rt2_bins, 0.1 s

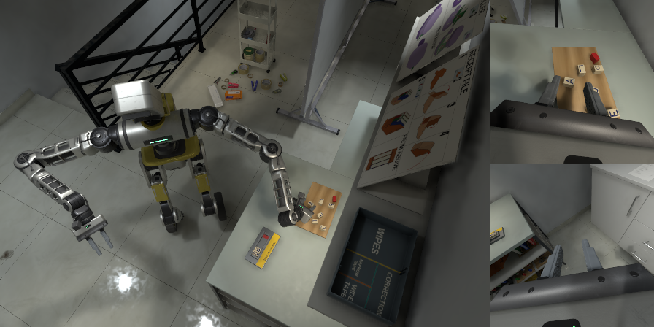R 468 -271 233, 76 31 -57, 38 -93 0, 36. L 421 579 79, -43 66 -61, 84 54 0, 45. Base. Camera 960 202 1439, -51 9 -85, 23 97 -3

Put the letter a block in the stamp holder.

0 128 128 128 128 128 128 172 125 132 123 128 128 128 165 128 128 128
